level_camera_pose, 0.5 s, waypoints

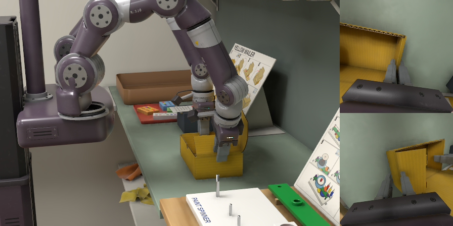R 127 504 1467, -9 88 47, -15 -47 87, 26. L 94 532 1694, 1 100 0, -17 0 98, 10. Base. Camera 584, -1 26 97, 100 2 0
R532626617491588547485453587026 L524633673501600500483500598010 B500500500

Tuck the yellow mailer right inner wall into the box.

R532628618492589545485454587026 L523635673500600501482499598001 B501500500
